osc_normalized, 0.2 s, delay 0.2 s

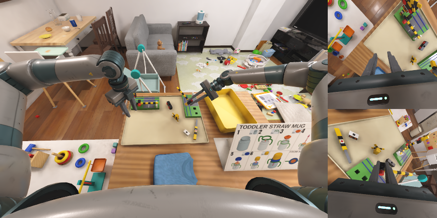R 616 -194 127, -8 71 -69, 67 56 49, 19. L 463 158 240, 0 0 -100, 81 -58 0, 39. Camera 130 -2 696, 60 -1 -80, -2 -100 0

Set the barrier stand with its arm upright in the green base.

[0.027, -0.122, 0.002, 0.053, 0.269, -0.288, 1.00, 0.000, -0.002, 0.001, 0.000, 0.000, 0.000, 0.40]
